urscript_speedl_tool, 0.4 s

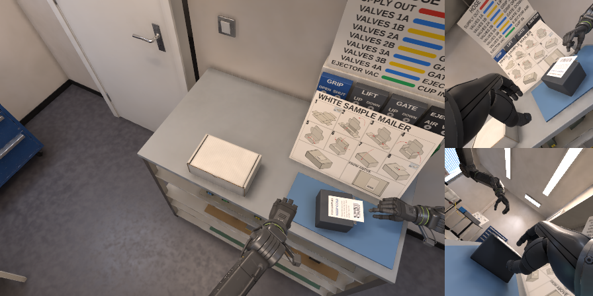R 466 931 327, -80 57 18, -55 -82 13, 21, tips 13 16 105, 13 63 105, 5 37 63, -9 33 56, -18 33 50. L 153 818 280, 15 95 27, -48 31 -82, 36, tips 13 -15 105, 18 -63 105, 3 -63 105, -11 -64 102, -23 -66 91. Base. Camera 1838, -4 84 55, 100 5 0

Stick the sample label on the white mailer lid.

speedl(in_tool([0.001, 0.043, 0.061, 0.00, 0.00, 0.00]), a=5) # right
rq_move(188) # right
set_thumb([0.000, 0.000, 0.000]) # right
set_index([0.000, 0.000, 0.000]) # right
set_middle([0.000, 0.000, 0.000]) # right
set_ring([0.000, 0.000, 0.000]) # right
set_little([0.000, 0.000, 0.000]) # right
speedl(in_tool([0.000, 0.000, 0.000, 0.00, 0.00, 0.00]), a=5) # left
rq_move(141) # left
set_thumb([0.000, 0.000, 0.000]) # left
set_index([0.000, 0.000, 0.000]) # left
set_middle([0.000, 0.000, 0.000]) # left
set_ring([0.000, 0.000, 0.000]) # left
set_little([0.000, 0.000, 0.000]) # left
set_base([0.000, 0.000, 0.000])
